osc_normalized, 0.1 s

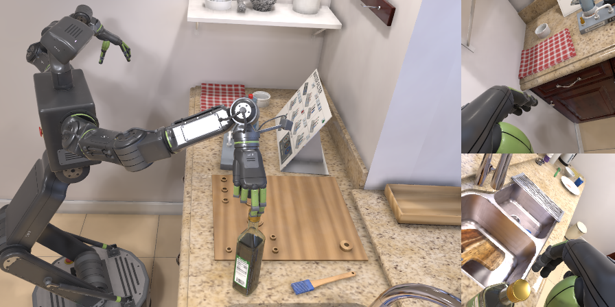R 379 -704 319, 0 0 -100, -24 -97 0, 51, tips 15 14 125, 23 80 125, 6 80 126, -10 40 66, -21 40 59. L 259 402 250, 0 -1 -100, -100 0 0, 96, tips 15 12 123, 21 -106 124, 4 -106 125, -13 -107 122, -28 -104 102. Base. Camera -36 -1405 1022, 36 74 -57, 92 -40 7

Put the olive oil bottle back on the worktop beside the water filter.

[0.015, -0.001, 0.000, 0.000, 0.000, 0.000, -0.06, 0.000, 0.000, 0.000, 0.000, 0.000, 0.000, 0.000, 0.000, 0.000, 0.000, 0.000, 0.000, 0.000, 0.000, 0.000, 0.000, 0.000, 0.000, 0.000, 0.000, 0.000, -1.00, 0.000, 0.000, 0.000, 0.000, 0.000, 0.000, 0.000, 0.000, 0.000, 0.000, 0.000, 0.000, 0.000, 0.000, 0.000, 0.000, 0.000, 0.000]
